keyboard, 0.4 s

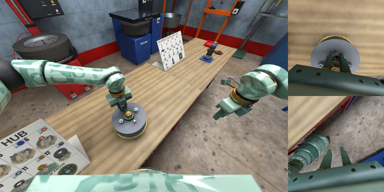R 345 395 213, 0 100 0, 93 0 36, 27. L -117 453 295, 2 100 -1, 85 -1 53, 20. Base. Head 0 50. Camera 584, 0 77 64, 100 0 0

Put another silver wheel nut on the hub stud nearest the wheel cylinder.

L> a1 f7 s1 x20
